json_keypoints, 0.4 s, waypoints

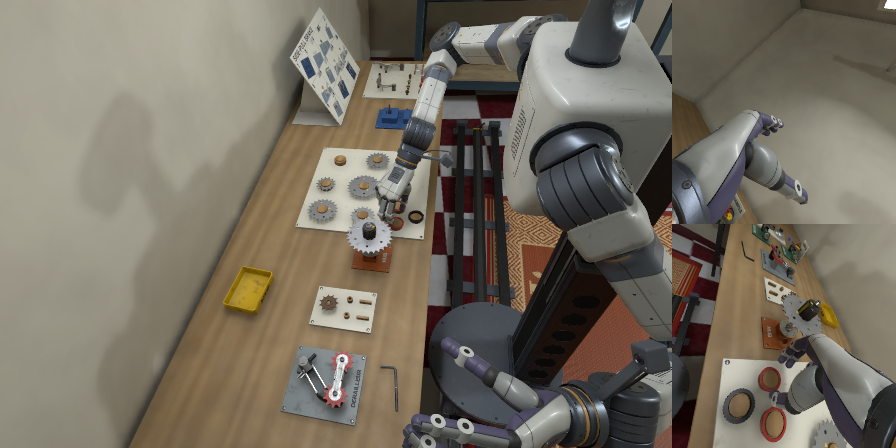R 367 -77 49, 1 2 -100, 51 86 2, 43, tips 15 19 124, 24 77 125, 6 78 125, -10 40 65, -21 39 59. L 257 538 448, 95 -30 14, -24 -91 -34, 96, tips 15 12 123, 21 -106 124, 4 -106 125, -13 -107 122, -28 -104 102. Base. Camera 287 715 890, 21 -64 -74, -97 -21 -9
{"right": {"points": [365.5, -79.0, 169.2, 351.1, -103.9, 48.4, 383.2, -49.2, 50.0], "thumb": [15.3, 19.0, 124.0], "index": [23.8, 77.3, 125.0], "middle": [6.3, 77.5, 124.7], "ring": [-10.0, 40.1, 64.9], "little": [-21.1, 39.3, 58.5]}, "left": {"points": [143.4, 573.4, 431.7, 243.2, 485.1, 428.0, 270.5, 590.4, 468.0], "thumb": [15.0, 12.0, 123.1], "index": [21.1, -105.6, 124.2], "middle": [4.0, -106.2, 125.3], "ring": [-12.6, -106.9, 121.5], "little": [-28.1, -104.4, 102.2]}, "base": [0.0, 0.0, 0.000]}

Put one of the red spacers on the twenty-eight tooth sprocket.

{"right": {"points": [365.5, -79.4, 165.2, 349.0, -106.9, 44.3, 385.3, -46.2, 46.2], "thumb": [15.5, 13.3, 124.6], "index": [24.5, 79.5, 125.5], "middle": [6.1, 79.6, 125.0], "ring": [-10.2, 40.4, 65.5], "little": [-20.5, 39.3, 59.8]}, "left": {"points": [143.5, 573.4, 432.8, 243.2, 485.1, 429.1, 270.6, 590.4, 469.1]}, "base": [0.0, -0.4, 0.000]}
